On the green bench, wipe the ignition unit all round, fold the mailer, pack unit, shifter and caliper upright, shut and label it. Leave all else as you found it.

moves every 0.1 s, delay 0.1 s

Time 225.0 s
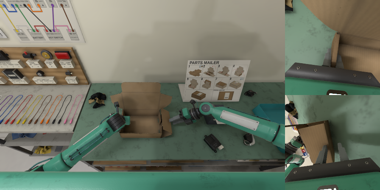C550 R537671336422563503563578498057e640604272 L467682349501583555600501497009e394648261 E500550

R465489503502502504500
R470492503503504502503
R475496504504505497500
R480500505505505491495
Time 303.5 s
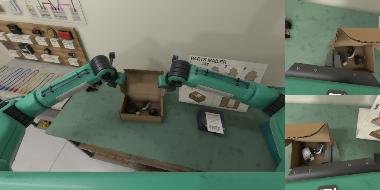C551 R528623361502586550600501494002e616589309 L471623369511586550598499480002e383603308 E500550

R491509481520514496500 L504508480520486498500
R494514474528506496500 L499513474527494497500e485523473
R496519473531501496500e494523493 L497517473531498496500e480525464
R497522475533500495500e492525492 L497521475532500496500e480526460
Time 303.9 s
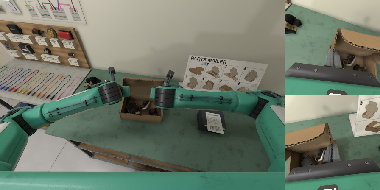C551 R525628352514560578598502481002e610598309 L471628360507561579600499492002e378612298 E500550

R498525477532500495500e487527493 L497523478532499495500e486524462
R498527481532500495500e484528493 L498525482532499495500e492524464
R499528484532500495500e485536485 L498526484532500496500e498525467
R499520489522500497500e490530485 L500518488522501497500
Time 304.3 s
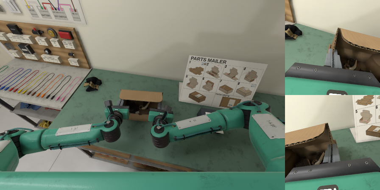C551 R524639345516516597599504483002e605611304 L470639352509516598600496492002e375623283 E500550

Re496515492
R501501499501501499500 L501500499
R501500500
hold
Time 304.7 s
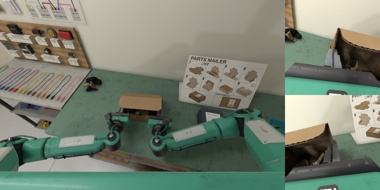C551 R524641343516508598599504484002e604614302 L470641351509508599600496491002e375625281 E500550

L501498499500500500510
L501498499500500500508
L500499499500501499504
L499499494500501500500
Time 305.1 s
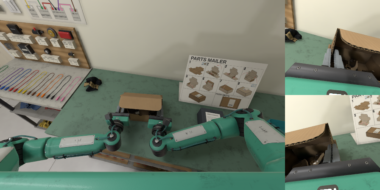C551 R524641343516508598599504484002e604614303 L470641351510508599599496491016e375625281 E500550

L498498486
L494495478496502502500
L490492474491504503500
L484489485483506504500e472469499
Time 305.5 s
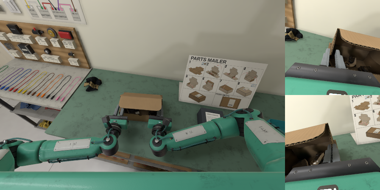C550 R523641344516508598599504484002e604614303 L468639343512515598599498488016e370623277 E500550

L480486500475508506500e467453510
L480483508472510507511e468444514
L486482506472514509500
L491480505474517511500
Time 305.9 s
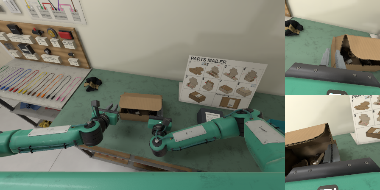C550 R524642344516508598599504484002e604615302 L460634344522551583596502473027e357602282 E500550

L495479503475519512518
L499478501476522513500
L503476500477525515517
L508476500476528516500
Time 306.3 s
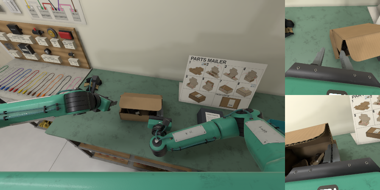C550 R524642344516508598599504484002e604615303 L459623345530583547579506439062e354581290 E500550

L513478499475530517508
L521481499482533519500
L531486499492537520505
L540493499498539519500
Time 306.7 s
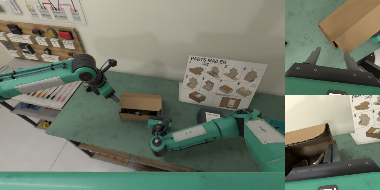C551 R524642343516508598599504484002e604615302 L467617344521596517545506411076e368571308 E500550

L544500499500539518503
L542506499501535516500e557489539
L535510500501529514496
L520518501497518508500
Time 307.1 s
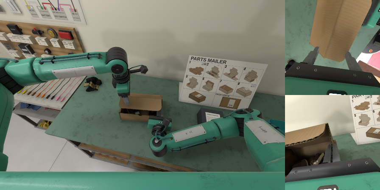C551 R523642343516508598599504484002e604614302 L484619344503599511493511401074e391567324 E500550

L508525502494506503500
L500526503490500501500
L500520503488500501500
L500511502491500501500
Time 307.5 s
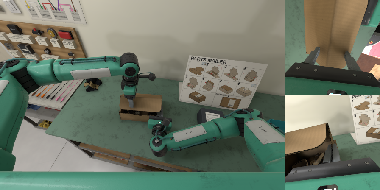C551 R523642343516508598599504484002e604614302 L486629346499600495487495401075e397572326 E500550

hold
L500501499
hold
R500499500499501500510
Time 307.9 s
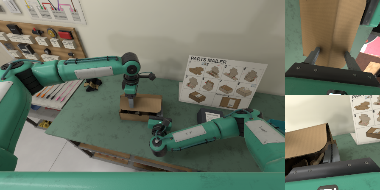C551 R523642343516508598599504484002e604614302 L486630346499600494487494401075e397573326 E500550

R500499500499501500509
hold
hold
R499499497500500500505
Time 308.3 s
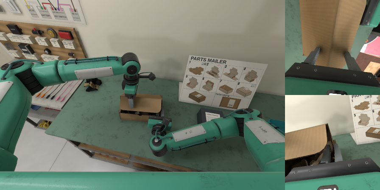C551 R524642344517508598598504483011e604615302 L486630346499600494487494401075e397573326 E500550

R499498488e501509493
R499497479499499499500e505516485
R505493475491497499500e518513477
R512488478482494499500e532505471
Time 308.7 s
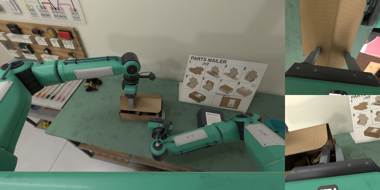C551 R524640336515514598599502485016e607619296 L486630346499600494487494401075e397573326 E500550

R521486490474491500500e546493468
R527486502468489500500e551483468
R527487509467486498500e548475471
R523491512469482495500e541473477
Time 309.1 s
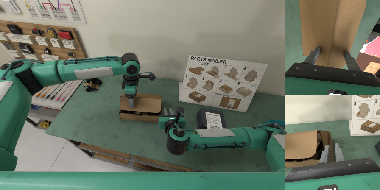C551 R535635336498559581600497505016e626614283 L486630346499600494487494401075e397573326 E500550

R521496515471478494500e534466486 L500500499
R518499518471476493500e525462499
R516500522471475493495e512471508
R511500526477470493500e503480512
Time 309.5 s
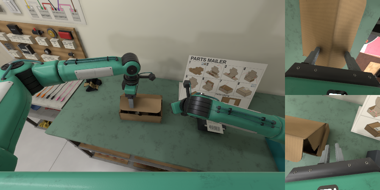C551 R542634344484585551593496536015e636600281 L486630346499600494487494401075e397573326 E500550

R504500530486461494492
R497501534494455496500
R492502536497453497495
R487503535498455497500
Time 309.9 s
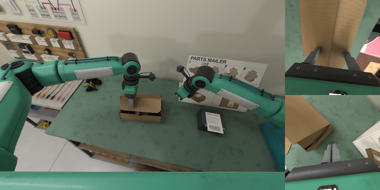C551 R542635358467592522555499584000e633594289 L486630346499600494487494401075e397573326 E500550

R481505532499458497500
R473510528499469497500
R464514527500485497500
R456517524500497497500
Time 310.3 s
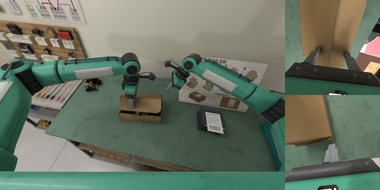C551 R531639371464593504513500599000e618595304 L486630345499600494487494401075e397573326 E500550

R452519521501500496500
R450520517501501496500
R451521513501501497500
R453520506501501498500e456506516
